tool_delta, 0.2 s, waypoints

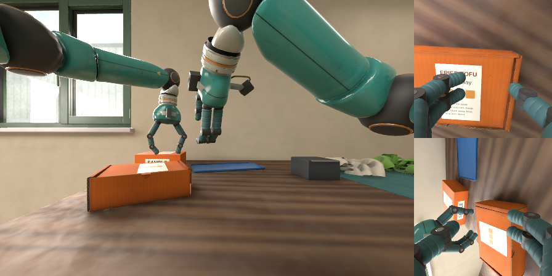R -15 -30 346, -22 62 75, 22 78 -58, 59, tips 0 -39 145, 12 38 147, -12 38 146. L -138 38 464, -4 100 0, 93 4 38, 54, tips 0 41 145, 12 -30 147, -12 -30 147. Base. Head 0 0. Camera 158, 0 0 100, 100 0 0

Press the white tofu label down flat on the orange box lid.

R500500501500500500501t500500500i500500500m500500500 L500490500499500500486t500488500i500504500m500504500 B500500500
